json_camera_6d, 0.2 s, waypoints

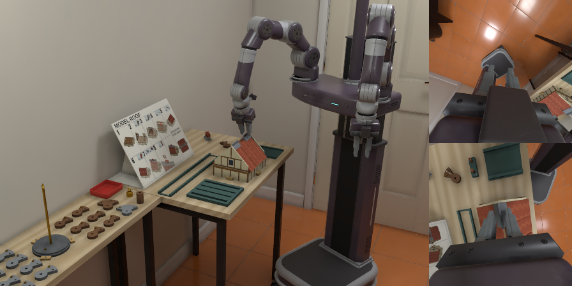R 141 -53 2220, 17 73 66, 89 18 -42, 24. L 526 35 1765, 1 92 40, -99 -5 14, 28. Base. Camera 948, 0 -93 -37
{"right": {"position": [0.141, -0.053, 2.220], "rotation": [0.424, -0.658, 0.622, 0.890, 0.176, -0.420], "gripper": 0.024}, "left": {"position": [0.526, 0.035, 1.765], "rotation": [-0.152, 0.400, -0.904, -0.988, -0.052, 0.144], "gripper": 0.028}, "base": [0.000, 0.000, 0.000]}

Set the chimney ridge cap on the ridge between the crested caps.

{"right": {"position": [0.136, -0.073, 2.222], "rotation": [0.409, -0.656, 0.634, 0.898, 0.167, -0.407], "gripper": 0.024}, "left": {"position": [0.526, 0.035, 1.765], "rotation": [-0.152, 0.400, -0.904, -0.988, -0.051, 0.144], "gripper": 0.028}, "base": [0.000, 0.000, 0.000]}
